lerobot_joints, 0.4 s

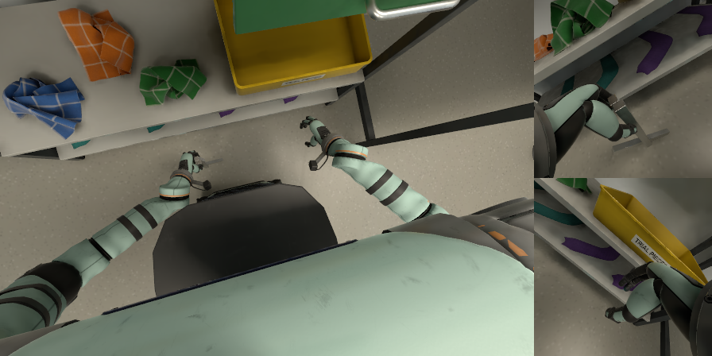R joints -3 38 -20 114 6 -39 60, 363 -254 341, 0 14 -99, 100 1 0, 44, tips 12 11 104, 18 67 105, 3 68 105. L joints 25 32 -58 85 -23 -43 118, 360 112 234, -4 -31 -95, -99 -9 7, 14, tips 12 -21 104, 12 -58 105, 5 -38 52. Torso joints 5. Base. Head -15 62. Camera 299 -17 1005, -7 -12 -99, -22 -97 13
{"right_j1.pos": -3.0, "right_j2.pos": 38.1, "right_j3.pos": -20.4, "right_j4.pos": 114.0, "right_j5.pos": 5.7, "right_j6.pos": -39.4, "right_j7.pos": 59.6, "right_grip.pos": 54, "right_thumb_x.pos": 12.2, "right_thumb_y.pos": 11.4, "right_thumb_z.pos": 104.3, "right_index_x.pos": 17.6, "right_index_y.pos": 67.4, "right_index_z.pos": 105.0, "right_middle_x.pos": 3.2, "right_middle_y.pos": 67.8, "right_middle_z.pos": 105.3, "left_j1.pos": 24.5, "left_j2.pos": 31.7, "left_j3.pos": -58.0, "left_j4.pos": 85.2, "left_j5.pos": -23.2, "left_j6.pos": -43.0, "left_j7.pos": 118.2, "left_grip.pos": 17, "left_thumb_x.pos": 11.7, "left_thumb_y.pos": -21.3, "left_thumb_z.pos": 104.2, "left_index_x.pos": 12.2, "left_index_y.pos": -58.4, "left_index_z.pos": 104.9, "left_middle_x.pos": 5.4, "left_middle_y.pos": -37.5, "left_middle_z.pos": 52.4, "t1.pos": 4.7, "forward.pos": 0.0, "left.pos": 0.0, "turn_left.pos": 0.0, "pan.pos": -15.0, "tilt.pos": 61.9}

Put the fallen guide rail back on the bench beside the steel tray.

{"right_j1.pos": 1.7, "right_j2.pos": 32.4, "right_j3.pos": -26.1, "right_j4.pos": 108.4, "right_j5.pos": 5.7, "right_j6.pos": -34.1, "right_j7.pos": 58.4, "right_grip.pos": 54, "right_thumb_x.pos": 12.3, "right_thumb_y.pos": 11.2, "right_thumb_z.pos": 104.3, "right_index_x.pos": 17.5, "right_index_y.pos": 67.6, "right_index_z.pos": 105.0, "right_middle_x.pos": 3.3, "right_middle_y.pos": 67.8, "right_middle_z.pos": 105.3, "left_j1.pos": 23.9, "left_j2.pos": 35.1, "left_j3.pos": -58.3, "left_j4.pos": 95.2, "left_j5.pos": -16.1, "left_j6.pos": -50.1, "left_j7.pos": 115.2, "left_grip.pos": 0, "left_thumb_x.pos": 17.0, "left_thumb_y.pos": -54.0, "left_thumb_z.pos": 90.1, "left_index_x.pos": 18.4, "left_index_y.pos": -26.0, "left_index_z.pos": 90.2, "left_middle_x.pos": 5.4, "left_middle_y.pos": -37.6, "left_middle_z.pos": 53.2, "t1.pos": 4.8, "forward.pos": 0.0, "left.pos": 0.0, "turn_left.pos": 0.0, "pan.pos": -15.0, "tilt.pos": 61.9}
